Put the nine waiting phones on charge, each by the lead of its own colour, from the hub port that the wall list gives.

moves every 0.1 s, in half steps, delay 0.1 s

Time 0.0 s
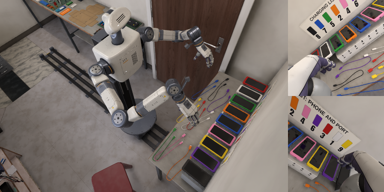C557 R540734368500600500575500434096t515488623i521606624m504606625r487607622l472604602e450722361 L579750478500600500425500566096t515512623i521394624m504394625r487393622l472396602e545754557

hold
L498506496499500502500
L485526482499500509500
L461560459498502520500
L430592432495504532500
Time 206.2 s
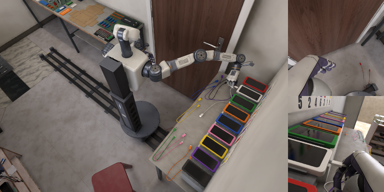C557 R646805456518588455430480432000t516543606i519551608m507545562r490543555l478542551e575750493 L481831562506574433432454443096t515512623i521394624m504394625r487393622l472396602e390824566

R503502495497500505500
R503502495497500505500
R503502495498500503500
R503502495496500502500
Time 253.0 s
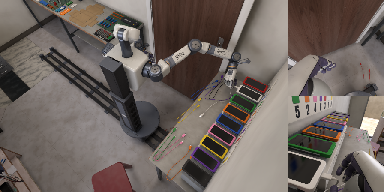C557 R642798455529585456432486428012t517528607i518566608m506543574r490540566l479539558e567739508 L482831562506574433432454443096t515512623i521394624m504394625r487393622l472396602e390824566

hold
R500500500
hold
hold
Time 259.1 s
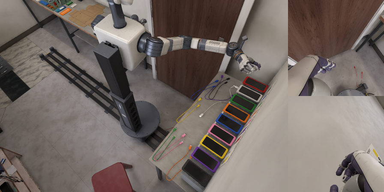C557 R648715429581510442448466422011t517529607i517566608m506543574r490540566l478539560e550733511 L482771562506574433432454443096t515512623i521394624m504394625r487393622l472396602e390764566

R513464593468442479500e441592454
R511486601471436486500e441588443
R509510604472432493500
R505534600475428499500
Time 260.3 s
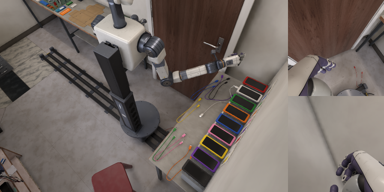C557 R638748491557527577579456457011t517529607i517566608m506543574r490540566l478539560e513773457 L482771562506574433432454443096t515512623i521394624m504394625r487393622l472396602e390764566

R370540695488418549500e515494453
R360506703486422536500e533492479
R354486686486428524500e543490497
R351478659484434516500e547488506
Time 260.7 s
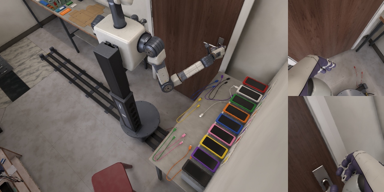C557 R611757526504543590598482505011t517529607i517566608m506543574r490540566l478539560e515773452 L482771562506574433432454443096t515512623i521394624m504394625r487393622l472396602e390764566

R345480633481438512500e548488509
R345488605478444510500e545486510
R346498580476446509500e542486510
R352504558473450507500e542486510
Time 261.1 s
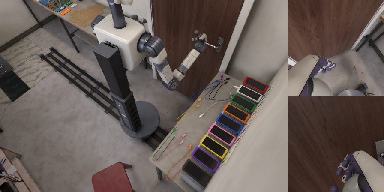C557 R577755554461553575587496548011t517529607i517566608m506543574r490540566l478539560e523771453 L482771562506574433432454443096t515512623i521394624m504394625r487393622l472396602e390764566

R362512536472454505500e541486510
R369516519471458502500e536486509
R381520503471462502500e533486510
R394522492470466499500e532486509
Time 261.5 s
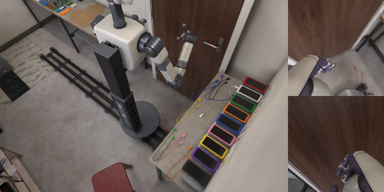C557 R545758561438563546567512574011t517529607i517566608m506543574r490540566l478539560e530768455 L482771562506574433432454443096t515512623i521394624m504394625r487393622l472396602e390764566

R406522483471468497500e530486508
R419522477474472497500e527486506
R429524471474476497500e525488505
R439524470477478496500e520490505
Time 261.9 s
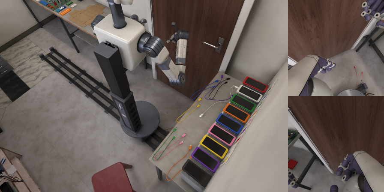C557 R524764556431570517549528583011t517529607i517566608m506543574r490540566l478539560e535766456 L482771562506574433432454443096t515512623i521394624m504394625r487393622l472396602e390764566

R449520468480482495500e518490505
R457518471481484496500e514492503
R467516474483486497500e511492504
R474514476486488497500e510494503
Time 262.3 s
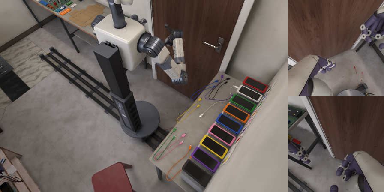C557 R512768549432573496539540583011t517529607i517566608m506543574r490540566l478539560e539764457 L482771562506574433432454443096t515512623i521394624m504394625r487393622l472396602e390764566

R480510482490492497500e508496502
R485506487492494498500
R492504491
hold
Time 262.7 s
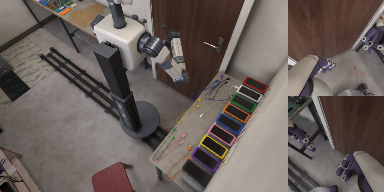C557 R508771544434574486534546582011t517529607i517566608m506543574r490540566l478539560e541763457 L482771562506574433432454443096t515512623i521394624m504394625r487393622l472396602e390764566

hold
hold
hold
Li499500500m500513500r500505501
Li497500500m500539491r500528499l501515506
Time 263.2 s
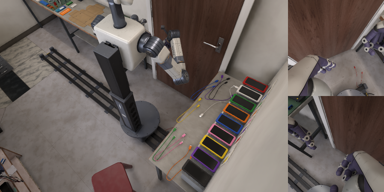C557 R508771543435574485534546582011t517529607i517566608m506543574r490540566l478539560e541763457 L482771562506574433432454443096t515512623i521394624m504394625r487393622l472396602e390764566

Li495500500m501556468r501560478l505546502
Li495500500m502546454r502558452l507563477
Lm502522460r504533448l506547454
Lr502508467l504518458
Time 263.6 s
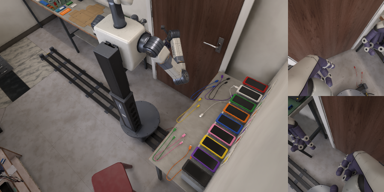C557 R508771543435574485534546582011t517529607i517566608m506543574r490540566l478539560e540763457 L482771562506574433432454443074t515512623i516395624m505451595r488452600l475443603e390764566

Ll500500480
Lr500500498l501500496
Lr500500499l501500498
hold
Ll500499498
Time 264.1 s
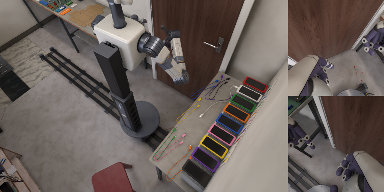C557 R508771543435574485534546582011t517529607i517566608m506543574r490540566l478539560e540763457 L482771562506574433432454443072t515512623i515395624m506456575r490460567l479462561e390764566

B500500497
Ll500500499 B500499491
B500499485
B500499478
